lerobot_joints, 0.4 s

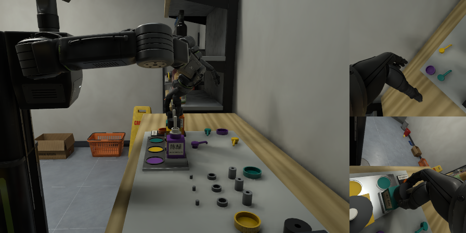R joints 98 25 -108 86 134 -60 -72, 477 -8 993, 1 -1 -100, -46 89 -1, 41, tips 13 12 104, 20 66 105, 5 66 105, -8 34 53, -17 32 48. L joints 110 31 -112 76 95 -48 23, 662 131 1092, 1 0 -100, -92 40 -1, 81, tips 13 10 103, 18 -89 104, 3 -90 105, -11 -90 102, -24 -88 86. Torso joints 749. Base. Camera 275 -942 1217, 21 95 -24, 98 -22 0
{"right_j1.pos": 97.9, "right_j2.pos": 24.9, "right_j3.pos": -108.1, "right_j4.pos": 86.3, "right_j5.pos": 133.7, "right_j6.pos": -60.2, "right_j7.pos": -72.2, "right_grip.pos": 51, "right_thumb_x.pos": 12.7, "right_thumb_y.pos": 12.4, "right_thumb_z.pos": 104.5, "right_index_x.pos": 20.0, "right_index_y.pos": 66.1, "right_index_z.pos": 105.4, "right_middle_x.pos": 5.4, "right_middle_y.pos": 66.4, "right_middle_z.pos": 104.9, "right_ring_x.pos": -8.4, "right_ring_y.pos": 34.1, "right_ring_z.pos": 53.2, "right_little_x.pos": -17.4, "right_little_y.pos": 32.4, "right_little_z.pos": 48.4, "left_j1.pos": 110.0, "left_j2.pos": 31.4, "left_j3.pos": -112.1, "left_j4.pos": 76.1, "left_j5.pos": 95.3, "left_j6.pos": -48.2, "left_j7.pos": 22.9, "left_grip.pos": 100, "left_thumb_x.pos": 12.7, "left_thumb_y.pos": 10.3, "left_thumb_z.pos": 103.3, "left_index_x.pos": 17.7, "left_index_y.pos": -89.0, "left_index_z.pos": 104.3, "left_middle_x.pos": 3.3, "left_middle_y.pos": -89.5, "left_middle_z.pos": 105.2, "left_ring_x.pos": -10.5, "left_ring_y.pos": -90.1, "left_ring_z.pos": 102.1, "left_little_x.pos": -23.6, "left_little_y.pos": -87.9, "left_little_z.pos": 85.7, "t1.pos": 749.1, "forward.pos": 0.0, "left.pos": 0.0, "turn_left.pos": 0.0}

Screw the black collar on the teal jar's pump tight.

{"right_j1.pos": 115.8, "right_j2.pos": 26.2, "right_j3.pos": -130.0, "right_j4.pos": 105.8, "right_j5.pos": 120.2, "right_j6.pos": -22.5, "right_j7.pos": -18.2, "right_grip.pos": 32, "right_thumb_x.pos": 13.7, "right_thumb_y.pos": 26.0, "right_thumb_z.pos": 102.5, "right_index_x.pos": 19.0, "right_index_y.pos": 57.1, "right_index_z.pos": 104.6, "right_middle_x.pos": 5.3, "right_middle_y.pos": 57.4, "right_middle_z.pos": 103.3, "right_ring_x.pos": -8.4, "right_ring_y.pos": 34.1, "right_ring_z.pos": 50.1, "right_little_x.pos": -17.1, "right_little_y.pos": 32.4, "right_little_z.pos": 45.3, "left_j1.pos": 109.9, "left_j2.pos": 31.2, "left_j3.pos": -112.0, "left_j4.pos": 75.7, "left_j5.pos": 95.4, "left_j6.pos": -48.3, "left_j7.pos": 22.7, "left_grip.pos": 100, "left_thumb_x.pos": 12.7, "left_thumb_y.pos": 10.3, "left_thumb_z.pos": 103.3, "left_index_x.pos": 17.7, "left_index_y.pos": -89.0, "left_index_z.pos": 104.3, "left_middle_x.pos": 3.3, "left_middle_y.pos": -89.5, "left_middle_z.pos": 105.2, "left_ring_x.pos": -10.5, "left_ring_y.pos": -90.1, "left_ring_z.pos": 102.1, "left_little_x.pos": -23.6, "left_little_y.pos": -87.9, "left_little_z.pos": 85.7, "t1.pos": 748.7, "forward.pos": 0.0, "left.pos": 0.0, "turn_left.pos": 0.0}
